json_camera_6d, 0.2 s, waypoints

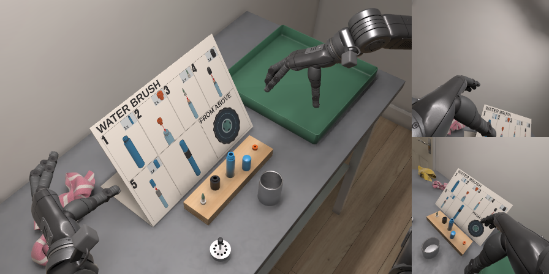R 202 -99 1077, -17 76 63, -92 -35 18, 96, tips 15 -12 123, 21 106 124, 4 106 125, -13 107 122, -28 104 102. L -206 64 768, 30 -52 80, 89 45 -4, 96, tips 15 12 123, 21 -106 124, 4 -106 125, -13 -107 122, -28 -104 102. Camera 1008, -2 -64 -76
{"right": {"position": [0.202, -0.099, 1.077], "rotation": [-0.358, 0.550, -0.755, -0.919, -0.351, 0.180], "gripper": 0.096, "thumb": [0.015, -0.012, 0.123], "index": [0.021, 0.106, 0.124], "middle": [0.004, 0.106, 0.125], "ring": [-0.013, 0.107, 0.122], "little": [-0.028, 0.104, 0.102]}, "left": {"position": [-0.206, 0.064, 0.768], "rotation": [0.336, -0.727, -0.599, 0.893, 0.449, -0.043], "gripper": 0.096, "thumb": [0.015, 0.012, 0.123], "index": [0.021, -0.106, 0.124], "middle": [0.004, -0.106, 0.125], "ring": [-0.013, -0.107, 0.122], "little": [-0.028, -0.104, 0.102]}}

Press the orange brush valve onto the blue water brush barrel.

{"right": {"position": [0.214, -0.087, 1.079], "rotation": [-0.388, 0.518, -0.763, -0.916, -0.306, 0.258], "gripper": 0.096, "thumb": [0.015, -0.012, 0.123], "index": [0.021, 0.106, 0.124], "middle": [0.004, 0.106, 0.125], "ring": [-0.013, 0.107, 0.122], "little": [-0.028, 0.104, 0.102]}, "left": {"position": [-0.206, 0.064, 0.767], "rotation": [0.336, -0.726, -0.599, 0.893, 0.449, -0.043], "gripper": 0.096, "thumb": [0.015, 0.012, 0.123], "index": [0.021, -0.106, 0.124], "middle": [0.004, -0.106, 0.125], "ring": [-0.013, -0.107, 0.122], "little": [-0.028, -0.104, 0.102]}}
